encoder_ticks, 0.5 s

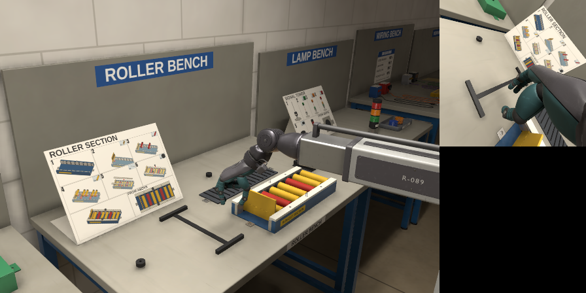R joints -9 89 106 15 -56 -29, 713 162 124, 0 -3 -100, 84 54 -1, 40, tips 15 19 122, 24 74 123, 6 74 123, -9 31 78, -18 32 70. Torso joints 694. Base. Camera -13 941 704, 66 -66 -35, -70 -71 1
1944,3064,106,2223,1411,1720,40,15,19,122,24,74,123,6,74,123,-9,31,78,-18,32,70,694,0,0,2048

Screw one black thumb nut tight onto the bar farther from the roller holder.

1840,3063,185,2274,1394,1644,38,15,21,122,23,74,123,7,74,123,-9,31,78,-18,32,71,694,0,0,2048
